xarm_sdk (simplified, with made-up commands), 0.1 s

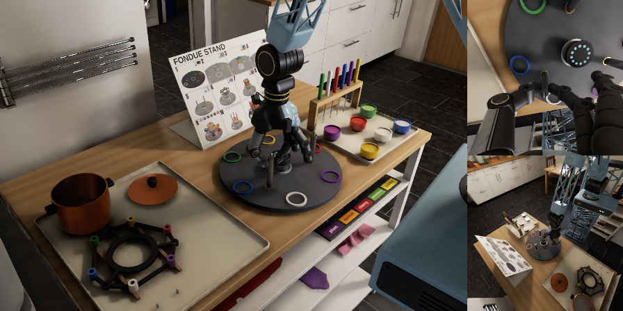R 576 -77 108, 1 0 -100, -38 -93 -1, 11, tips 0 -20 176, 30 95 176, 0 14 177, -30 95 176. Camera 71 637 727, 55 -61 -57, -74 -67 0
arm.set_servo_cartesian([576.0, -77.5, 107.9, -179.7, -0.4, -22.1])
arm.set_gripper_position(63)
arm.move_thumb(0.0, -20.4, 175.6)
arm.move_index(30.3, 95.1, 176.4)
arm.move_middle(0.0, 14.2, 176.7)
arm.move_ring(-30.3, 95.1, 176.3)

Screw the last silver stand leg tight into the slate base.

arm.set_servo_cartesian([573.8, -79.5, 107.8, -180.2, -0.3, -50.1])
arm.set_gripper_position(2)
arm.move_thumb(0.0, -0.8, 167.4)
arm.move_index(30.3, 94.8, 176.6)
arm.move_middle(0.0, -8.8, 165.7)
arm.move_ring(-30.3, 94.8, 176.4)
